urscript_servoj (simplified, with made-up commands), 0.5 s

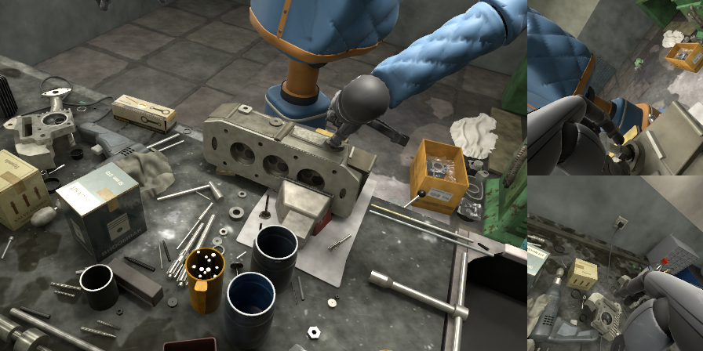R joints 106 0 -106 85 -112 74 -89, 525 79 366, 0 0 -100, 100 0 0, 96, tips 17 -13 122, 29 106 123, 6 107 125, -18 107 121. L joints 64 89 -98 102 -52 79 32, 222 424 181, 5 -31 -95, 76 63 -17, 10, tips 17 -28 123, 25 -65 125, 6 -44 74, -13 -40 66. Torso joints 504. Camera 712 892 647, -42 -61 -68, -87 49 9
right: servoj([1.8545, 0.0024, -1.8433, 1.4832, -1.9484, 1.2853, -1.5513])
right: rq_move(0)
right: set_thumb([0.017, -0.013, 0.122])
right: set_index([0.029, 0.106, 0.123])
right: set_middle([0.006, 0.107, 0.125])
right: set_ring([-0.018, 0.107, 0.121])
left: servoj([1.1135, 1.5529, -1.7179, 1.7741, -0.9070, 1.3761, 0.5520])
left: rq_move(229)
left: set_thumb([0.017, -0.028, 0.123])
left: set_index([0.025, -0.065, 0.125])
left: set_middle([0.006, -0.044, 0.074])
left: set_ring([-0.013, -0.040, 0.066])
set_torso([0.504])

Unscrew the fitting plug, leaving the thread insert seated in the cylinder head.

right: servoj([1.8562, 0.0019, -1.8420, 1.4846, -1.9470, 1.2872, -1.5508])
left: servoj([1.2490, 1.2875, -1.7959, 1.8916, -1.3820, 1.7882, 0.2198])
left: rq_move(228)
left: set_index([0.025, -0.066, 0.125])
left: set_middle([0.006, -0.043, 0.074])
